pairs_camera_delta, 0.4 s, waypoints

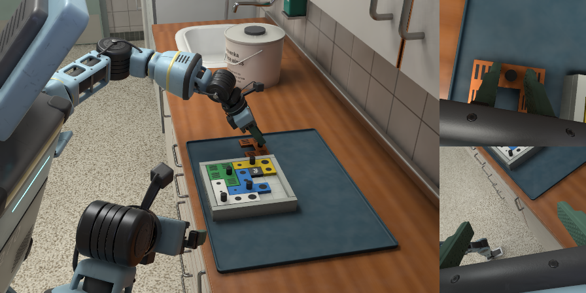R -87 133 791, 19 14 97, 96 17 -21, 110. L 119 -27 1449, 55 67 50, 14 51 -85, 31. Base. Camera 785, -1 -85 -52

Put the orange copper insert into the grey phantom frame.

L: position x=+0 y=+14 z=+9 | base forward=+0 left=+0 turn_left=+0.0
